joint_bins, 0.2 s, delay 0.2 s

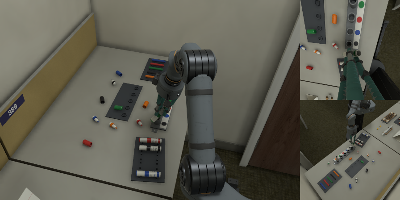R joints 11 35 34 94 0 49 -50, 552 -323 860, 22 -2 -97, -31 -95 -5, 25. Torso joints 673. Base. Camera 71 421 1705, 44 -61 -66, -79 -61 3

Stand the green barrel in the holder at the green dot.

125 116 152 89 69 138 157 42 128 128 128 128
